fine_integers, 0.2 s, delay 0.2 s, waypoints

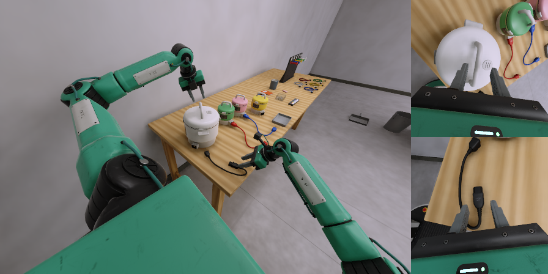R 516 295 854, -29 59 -75, 90 44 0, 43. L 486 614 1084, 36 4 -93, 82 -49 29, 43. Camera 106 70 1388, 47 59 -66, 79 -62 0
51582,29450,85354,-13135,-21057,-4970,4259,48577,61410,108373,25459,14912,4962,4331

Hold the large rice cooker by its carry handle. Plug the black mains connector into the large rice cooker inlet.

50613,30480,83635,-13623,-20806,-5134,3960,49726,61507,104943,25141,15060,5478,3831
